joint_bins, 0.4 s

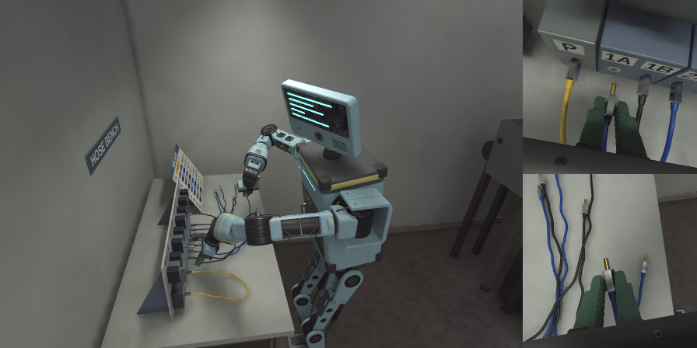R joints 103 69 -115 133 -120 99 -29, 318 -402 149, 6 -49 -87, -99 -10 -1, 14. L joints 98 0 -123 70 -116 52 -92, 579 -8 70, 51 0 -86, -2 -100 -1, 14. Torso joints 508. Base. Camera 480 1045 1085, -15 -86 -49, -99 16 1

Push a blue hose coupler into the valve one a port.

128 128 128 128 128 128 128 0 125 126 128 114 131 123 115 0 128 128 128 128
